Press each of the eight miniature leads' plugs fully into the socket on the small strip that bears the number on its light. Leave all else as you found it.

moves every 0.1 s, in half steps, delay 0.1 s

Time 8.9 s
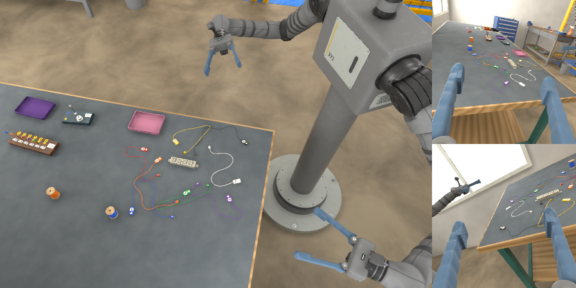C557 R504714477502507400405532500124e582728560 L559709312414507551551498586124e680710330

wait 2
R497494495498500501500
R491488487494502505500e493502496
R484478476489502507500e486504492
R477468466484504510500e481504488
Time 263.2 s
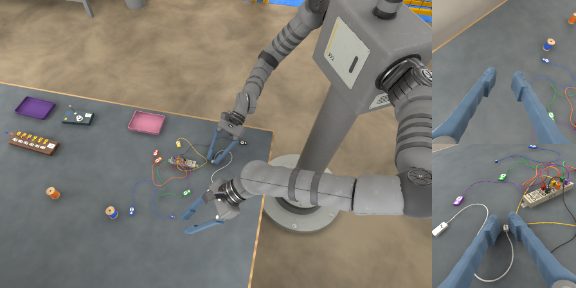C557 R493752392450543425417500556011e557737517 L476710317427564476468500595026e598639309

R499510502
hold
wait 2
R498486501
R495466503501502496500
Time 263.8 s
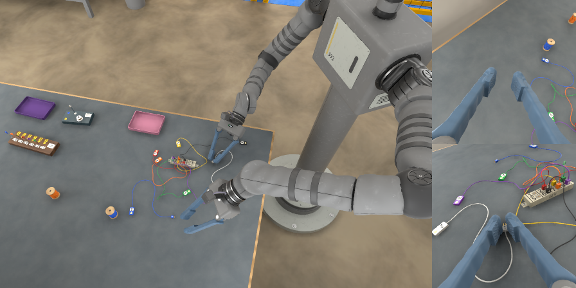C557 R493752392450544425417500556007e557737517 L476710317427564476468500595026e598639309

R491448501496504486500e483492488
R487450500493510475500
R485460502490514465500
R485470502488516463500
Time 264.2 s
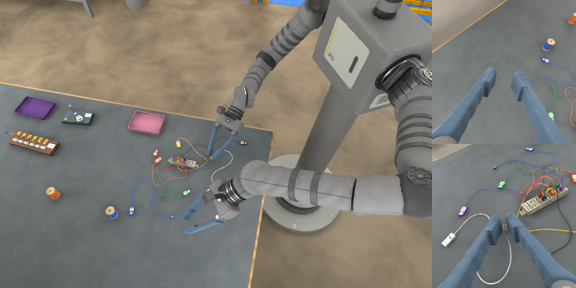C557 R491743392452547426421513560007e554736514 L476710317427564476468500595026e598639309

R487478502487516460500
R487484502487518460500
R486488504489518461500
R487488502489520461500
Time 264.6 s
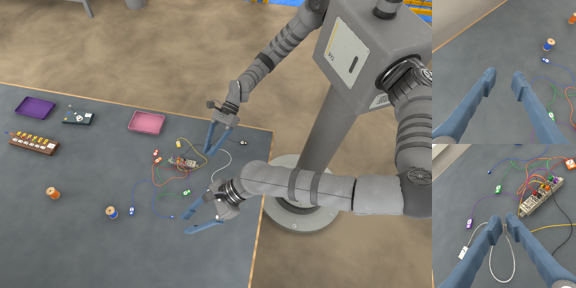C557 R489740393456553427434536566007e552735510 L476710317427564476468500595026e598639309

R487490502491520462500e500500466
R487490502491520462500
R487492502491522462500
R486494504490522464500
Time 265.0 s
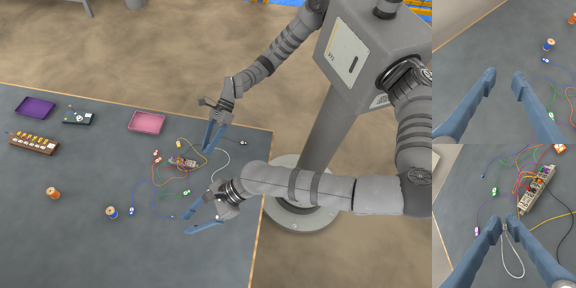C557 R486738393461558429454554570007e552735504 L476710317427564476468500595026e598639309

R487496502492522464500
R487496502492524464500
R487496502493524462500
R489498503493524462500e497496463
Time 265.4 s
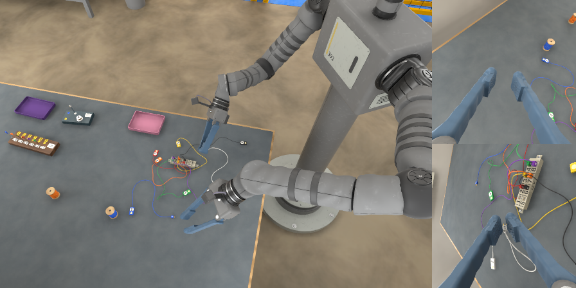C557 R484737394465563431479566572007e550734499 L476710317427564476468500595026e598639309

R489498503495526463500
R489498501496526465500
R489496503496526465500
R489498503496526465500
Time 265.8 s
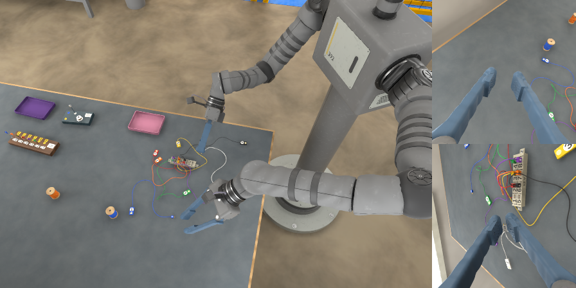C557 R482737394469568434506571570007e550733493 L476710317427564476468500595026e598639309

R491498503496528465500
R491498501496528465500
R491498501496530465500e497490463
R491500501498530466500e497488461
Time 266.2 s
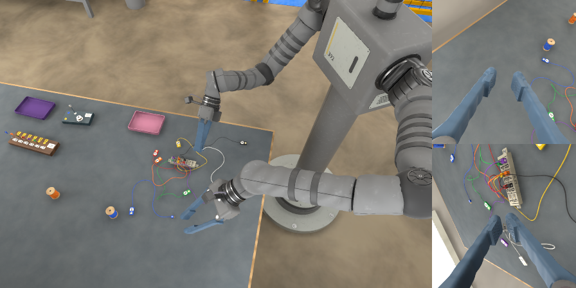C557 R480736395473573437534568565007e548731487 L476710317427564476468500595026e598639309

R492500500497530468500
R492498500499530468500
R491498501499530468500
R493498502501532469500
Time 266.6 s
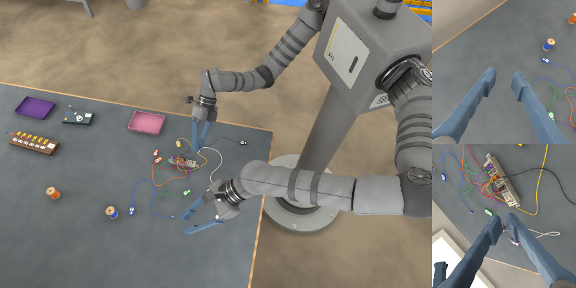C557 R478736395477577441559559555007e547729481 L476710317427564476468500595026e598639309

R493500502501532469500
R494500500501532469500
R494500500500532471500
R492500500502534471500
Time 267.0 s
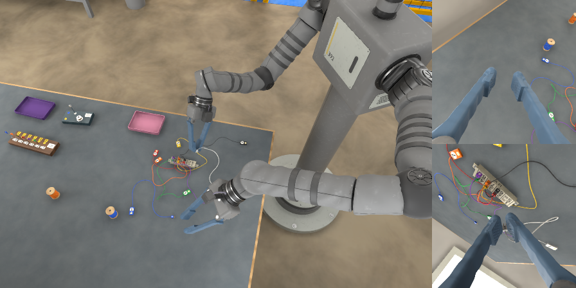C557 R477736395482581445579546541007e546726475 L476710317427564476468500595026e598639309

R494500500502534471500e499482462
R494502500502536471500
R494502498502536473500
R492504498504536474500e487480481
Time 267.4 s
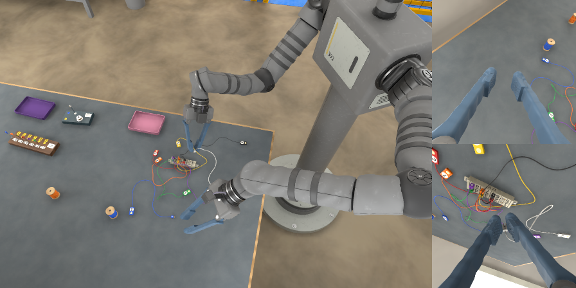C557 R476736395485585450593529522007e546722469 L476710317427564476468500595026e598639309

R494506498506536475500e479480494
R494506500506536475500e481480492
R494508498505536476500
R495512496503536476500e486482490
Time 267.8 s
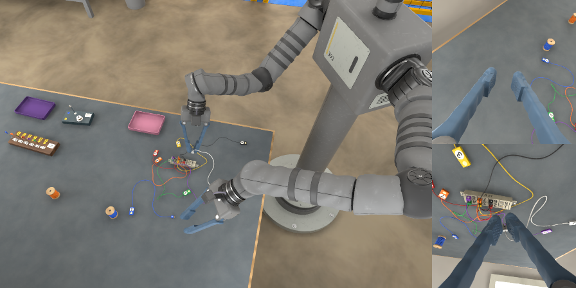C557 R475738395488589455599513500007e543718467 L476710317427564476468500595026e598639309

R493516496505538476500e482482497
R493524496504536478500e484484497
R494530494504526487500
R497538495
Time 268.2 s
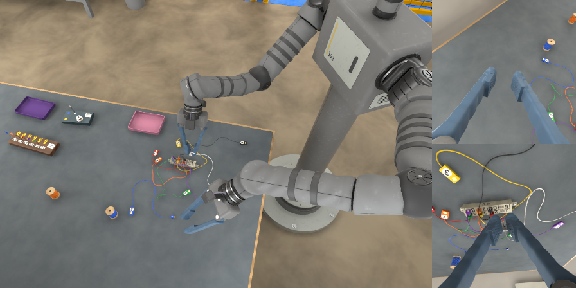C557 R474741394491591460598500479007e540716466 L476710317427564476468500595026e598639309

R499528498501504498500
hold
R498504499
hold
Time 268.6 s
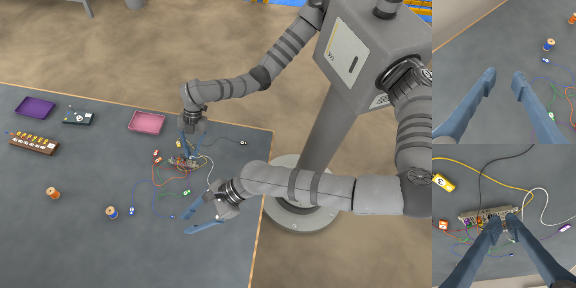C557 R473745393491592461597500477007e541716466 L476710317427564476468500595026e598639309

R500500500
R500500500498500501500
R499510504491500503500
R496520505484500505500
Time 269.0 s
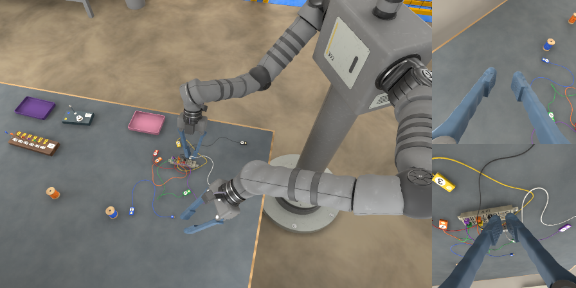C557 R473745393490591459597500477007e541717467 L476710317427564476468500595026e598639309

R496524505
R499520502
R500514500
R500512500498500499500
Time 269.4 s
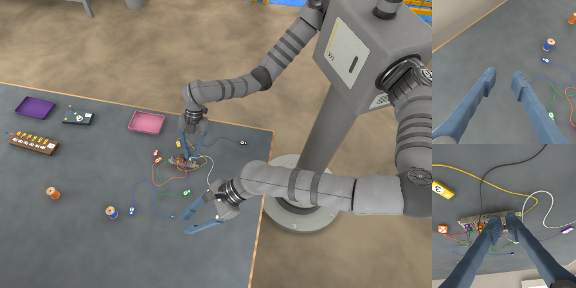C557 R473749394489588454597500477007e543721471 L476710317427564476468500595026e598639309

R500510500
R500508500
R500508500
R500508500
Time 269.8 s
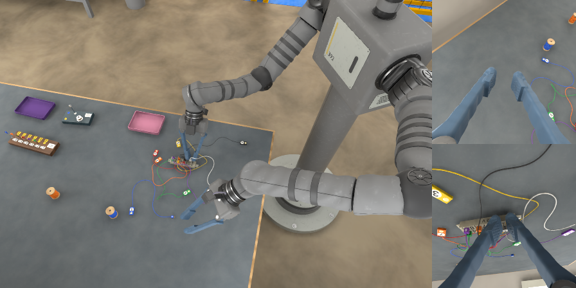C557 R473751394489588453597500477007e543722471 L476710317427564476468500595026e598639309

hold
R502506501
hold
hold
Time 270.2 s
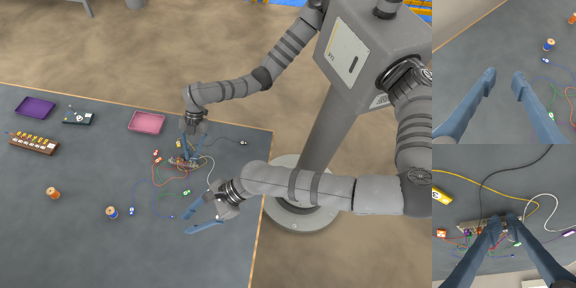C557 R473751394489588453597500477007e544722472 L476710317427564476468500595026e598639309

hold
R500500500500500500500
hold
hold
hold
R500500500500500500497
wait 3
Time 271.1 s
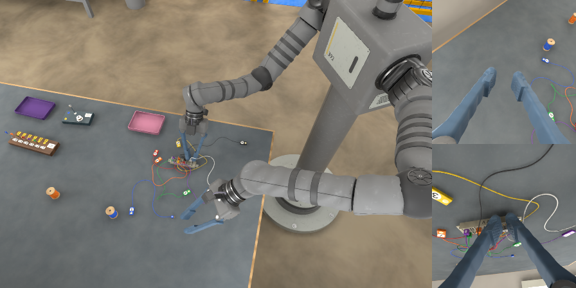C557 R473751394489587453597500477007e544722472 L476710317427564476468500595026e598639309

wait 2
R500506500
R502510501
R502512501502498499500
hold
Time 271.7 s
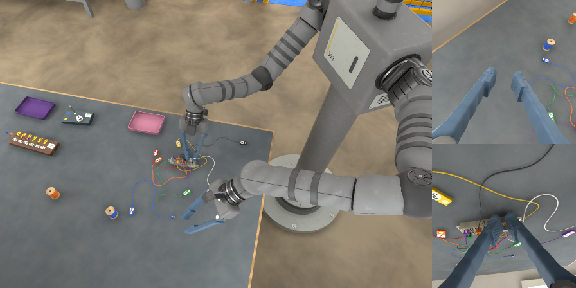C557 R473751394489587453597500477007e544722472 L476710317427564476468500595026e598639309

hold
hold
hold
R500500500500500500500
hold
hold
hold
R500500500500500500504
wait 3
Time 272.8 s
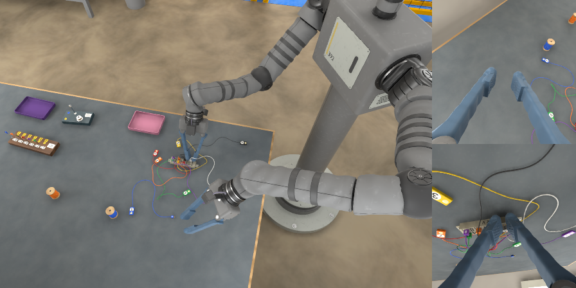C557 R473751394489587453597500478010e544722472 L476710317427564476468500595026e598639309

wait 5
R500498500502500501500
hold
hold
hold
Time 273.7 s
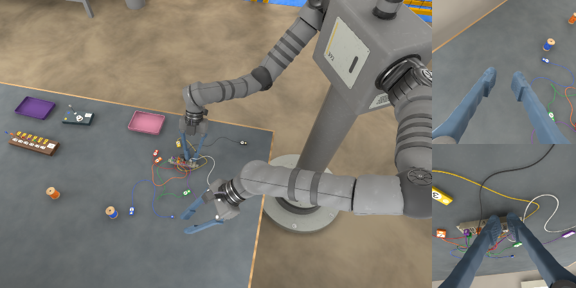C557 R473751394489588453597501478011e543722472 L476710317427564476468500595026e598639309

R499494496
R499488491
R496484484
R496484480
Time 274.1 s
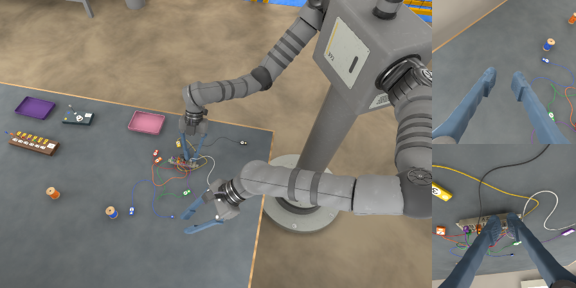C557 R473749393489588453598501478011e543721470 L476710317427564476468500595026e598639309

R494490479
R495494482
R497500489
hold
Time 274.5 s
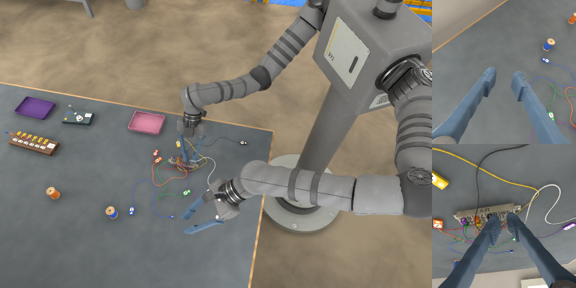C557 R472748390489588454597501478011e541718468 L476710317427564476468500595026e598639309

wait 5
R500500500500500500496
hold
hold
hold
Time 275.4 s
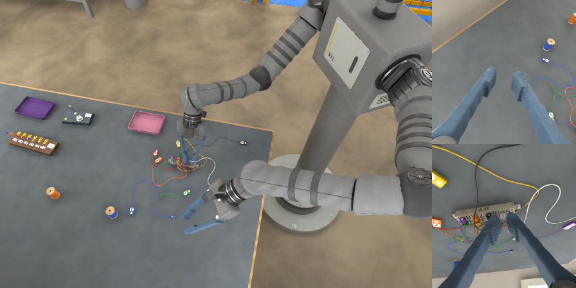C557 R472748389489588454597501478007e541718468 L476710317427564476468500595026e598639309

hold
R500502500
hold
hold
R500504500
R500506500
R500508500
R502510501
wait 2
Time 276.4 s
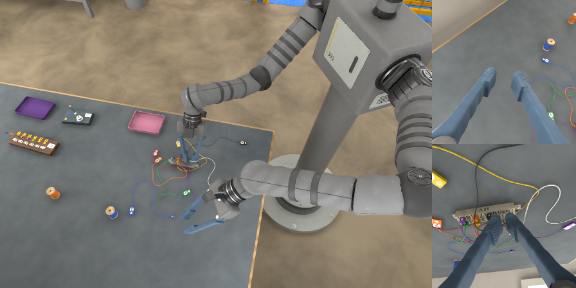C557 R472748389489588453597501478007e541718468 L476710317427564476468500595026e598639309

R500504500
R500498500501500498500
R500494500
R499490498
R498486493
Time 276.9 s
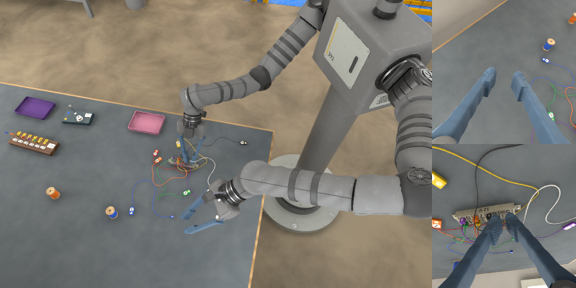C557 R472748389489588454597500478007e541718468 L476710317427564476468500595026e598639309

R496486486
R496490484
R496496486
R498504493
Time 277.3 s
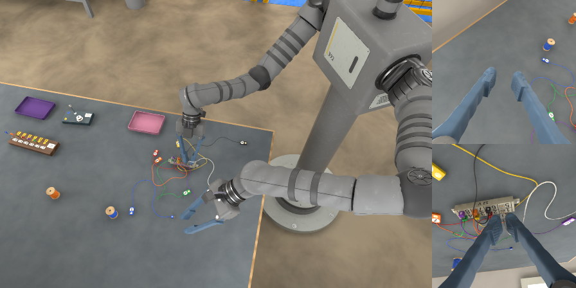C557 R471746387489588454597500478007e540716466 L476710317427564476468500595026e598639309

R499508498
R500508500
R500508500
R500508500
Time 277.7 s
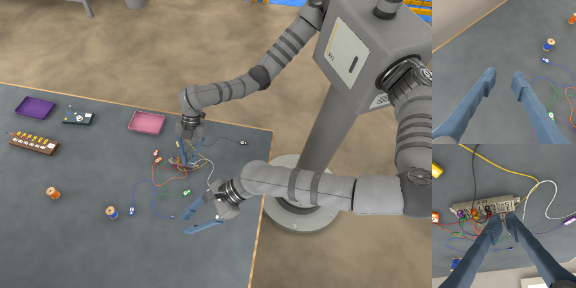C557 R471747387489588454597500478007e540716466 L476710317427564476468500595026e598639309

R500508500
R500508500
R500510500
R500510500
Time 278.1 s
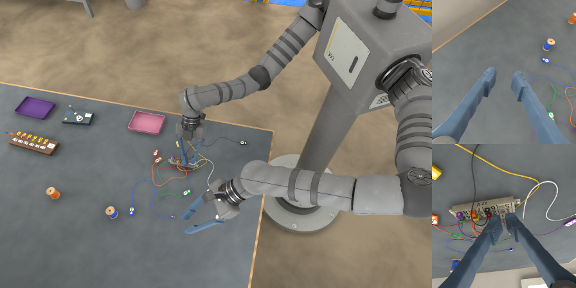C557 R471748386489588454597500478007e540716467 L476710317427564476468500595026e598639309

R502510501
R502510501
hold
hold
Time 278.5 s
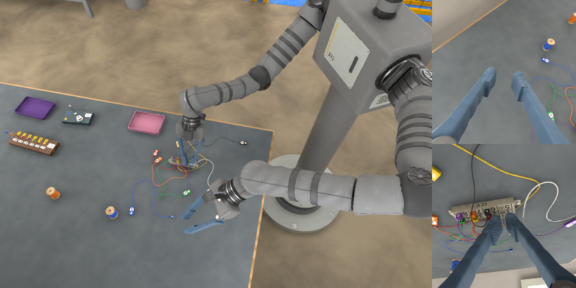C557 R471749386489588453597500478007e540716467 L476710317427564476468500595026e598639309

R500510500
R502512501
hold
R502514501
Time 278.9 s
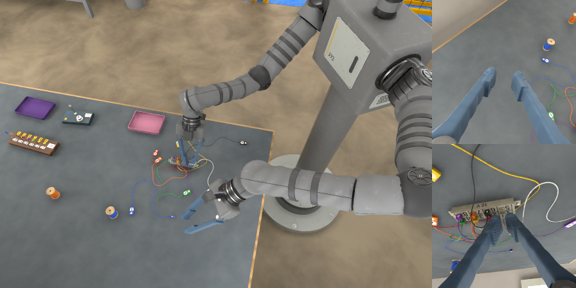C557 R471749387489588454597500478007e541716467 L476710317427564476468500595026e598639309

hold
hold
hold
R502512499
R502514499
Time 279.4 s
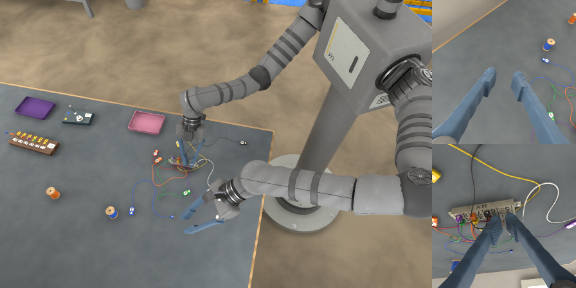C557 R471749387489588454597501478007e541717467 L476710317427564476468500595026e598639309

hold
R502514499
hold
hold
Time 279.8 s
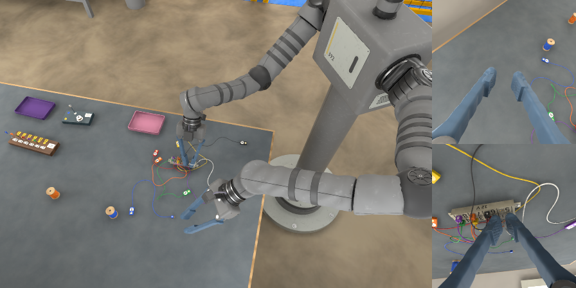C557 R471750387489588454597501478007e541717467 L476710317427564476468500595026e598639309

hold
R500500500500500500500
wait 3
R500500500500500500504
hold
hold
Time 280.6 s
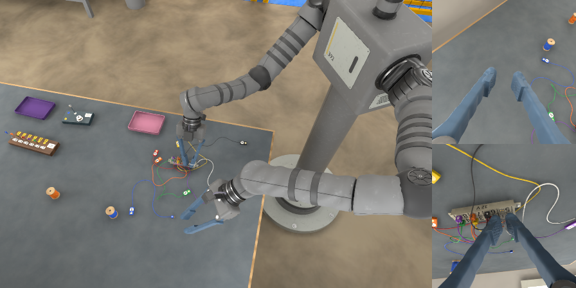C557 R471750387489588454597501478007e541717467 L476710317427564476468500595026e598639309

hold
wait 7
R498496499
R498492499
R496490501
